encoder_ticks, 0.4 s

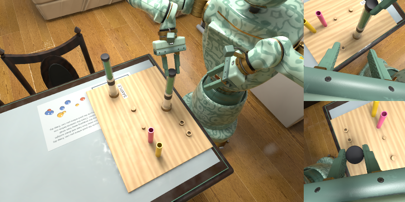R joints 116 47 -76 124 -106 81 -8, 485 -72 996, 26 53 -81, 90 -43 1, 33. L joints 134 47 -86 131 123 -74 -130, 439 61 1029, 30 -52 -80, -87 -49 -1, 56. Torso joints 172. Base. Camera 891 237 1568, -38 -39 -84, -74 68 2
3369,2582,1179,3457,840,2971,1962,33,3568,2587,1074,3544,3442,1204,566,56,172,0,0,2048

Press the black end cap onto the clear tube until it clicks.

3367,2583,1179,3457,841,2971,1961,58,3567,2587,1074,3544,3442,1204,566,56,172,0,0,2048
